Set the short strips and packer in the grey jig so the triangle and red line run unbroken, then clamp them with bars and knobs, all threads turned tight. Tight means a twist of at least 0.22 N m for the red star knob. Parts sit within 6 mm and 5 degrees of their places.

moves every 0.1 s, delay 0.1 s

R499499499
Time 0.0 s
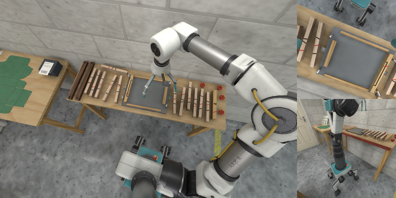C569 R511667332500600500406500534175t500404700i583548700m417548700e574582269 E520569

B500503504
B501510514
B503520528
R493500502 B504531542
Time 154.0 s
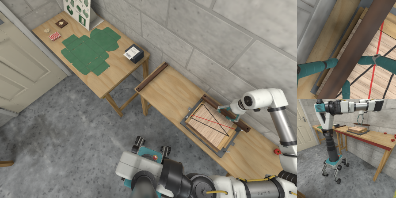C569 R618717309506600507431509428041t500477702i526513699m474514700e640658220 E520569

R499503499
R499504499
R498504499
R498504499
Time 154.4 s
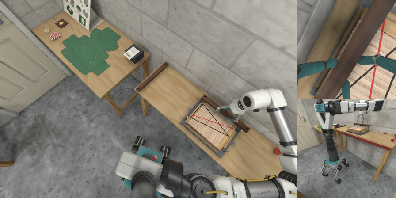C569 R619719309506600507431509428041t500477702i526513699m474514700e640658220 E520569

hold
hold
R499499500
hold
hold
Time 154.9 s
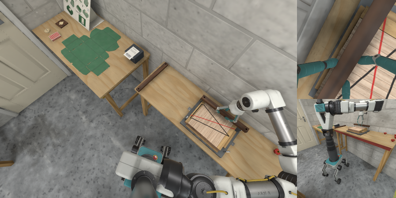C569 R618720309506600508431509428041t500477702i526513699m474514700e640659219 E520569

R498504499
R498509499
R498513499
R499512499
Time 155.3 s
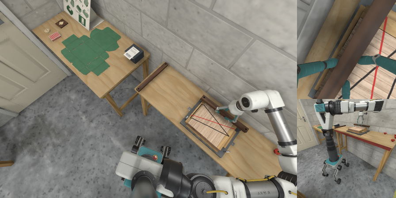C569 R618722309506600507431509428041t500477702i526513699m474514700e640659219 E520569

R499509499
R499506499
R498503500
hold
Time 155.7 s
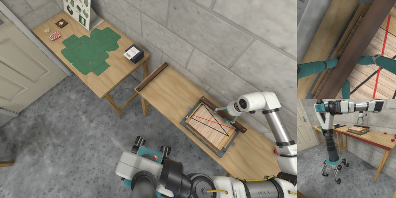C569 R618726309506600507431509428041t500477702i526513699m474514700e640660219 E520569

hold
Rt500514497i499501500m500501500
Rt500501500i500501500m500500501
Rt500499500i501500500m499500500
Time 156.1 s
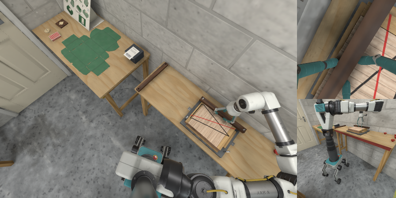C569 R618726309506600508431509428043t500477702i526516699m474517700e640660219 E520569

R499499499t500497500i502498500m499498500
R499498499t500497500i502499500m498499500
R499496500t500497500i503500500m497500500
R499493500t500491498i508504500m492503499
R498489500t500493497i506504500m494503499
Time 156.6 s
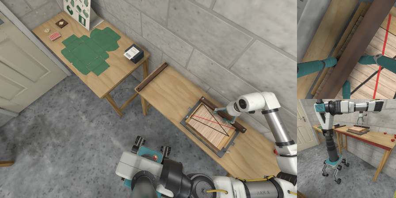C569 R618726309506600507431509428048t500473702i528515699m472516700e640660219 E520569

R494482502500498500500t500497498i503503500m497502500
R487476507499496500500t500501499i499500500m501500500
R472479518499489500500i497499500m503499500
R457487529498484499500t500501500i496498500m504498500
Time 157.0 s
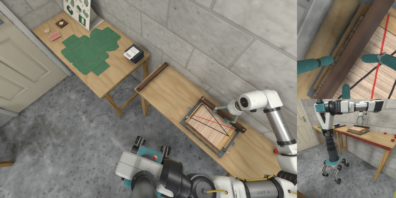C569 R616720311505600507434509426059t500467700i533519699m467518699e639659224 E520569

R447495537498479499500t500501500i496498500m504498500
R444498540498478499500i496498500e488500561
R443499540498478500500e485499559
R443499539498478500500m501500500
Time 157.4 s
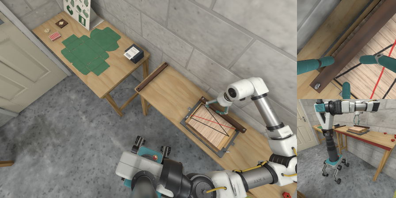C569 R599718323505600506454507412052t500468700i528516699m472516699e636659245 E520569

R443499539498478500500
R443499539499477499500
R443499539499477499500
R443498539499478500500
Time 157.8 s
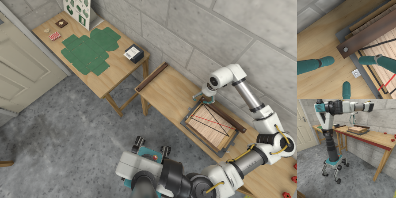C569 R581718336504600504476505403051t500468700i528516699m472516699e629659261 E520569

R443498539499478500500
R444499539499478500500
R444499539499478500500
R444499539499478500500
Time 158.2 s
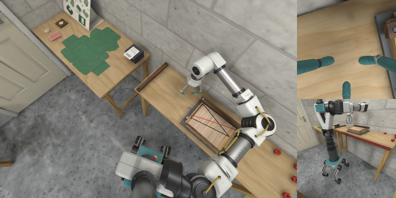C569 R560718351503600503507502400051t500468700i528516699m472516699e612659285 E520569

R444499539499477500500
R443499539500477501500
R443499539500478501500
R444499539500478501500
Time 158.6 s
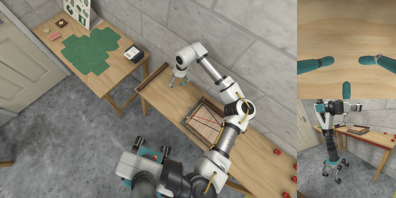C569 R543718363502600501531501405051t500468700i528516699m472516699e599658296 E520569

R444499539500478500500
R444499539500478500500
R445503538500478500500
R450510534500480501500
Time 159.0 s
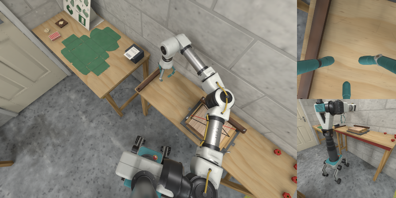C569 R523718377501600500555500417051t500468700i528516699m472516699e577656307 E520569

R463524525500485501500
R477536515501491500500
R490540507501496500500
R497534502
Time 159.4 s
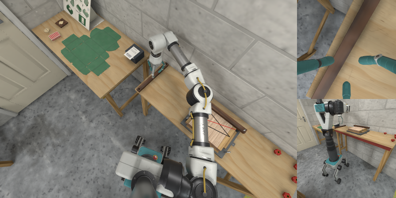C569 R510725387500600499571499429051t500468700i528516699m472516699e558658312 E520569

R500522499
hold
R499502499
hold
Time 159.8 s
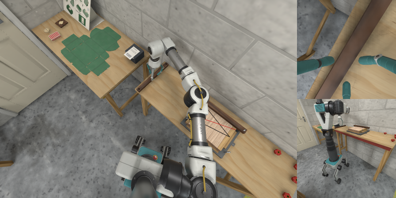C569 R509735388500600500572500430051t500468700i528516699m472516699e557663312 E520569

hold
R499505499
R499510498
R499515498
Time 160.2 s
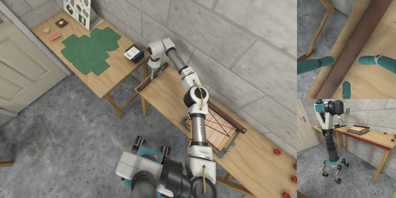C569 R509736388500600500572500430051t500468700i528516699m472516699e557663312 E520569

R499514499
R499510499
hold
hold
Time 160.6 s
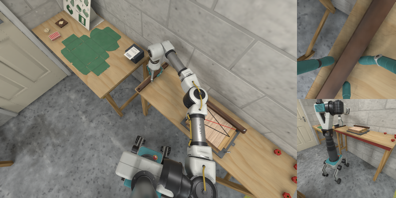C569 R509741388500600500572500430051t500468700i528516699m472516699e556666312 E520569

hold
hold
hold
R500499499
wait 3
Rt500514500i497498500m503498500
Rt500518499
